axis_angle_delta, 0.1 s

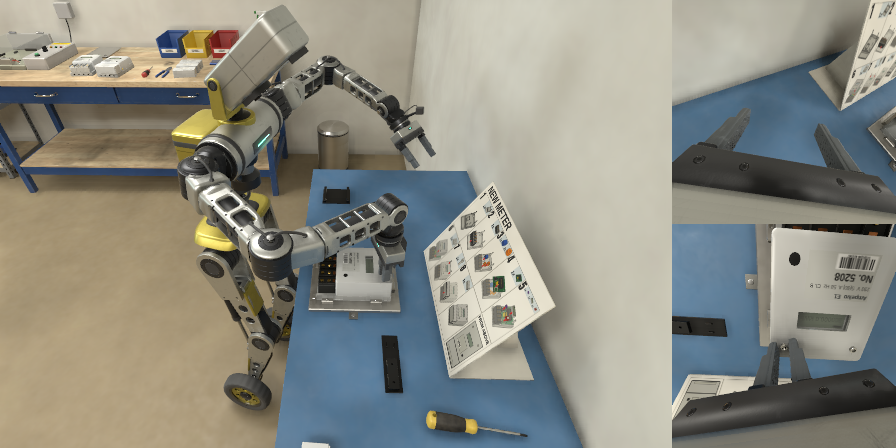R 501 -171 981, 0 0 -100, -52 85 0, 15. L 533 304 1062, 69 -32 -65, -42 -91 0, 90. Base. Camera 589 -891 1737, -22 74 -64, 96 29 0

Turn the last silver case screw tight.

right position: 0.0 0.0 0.0; rotation: -0.02 -0.06 1.00 0.9
left position: 0.0 0.0 0.0
base: 0.0 0.0 0.0
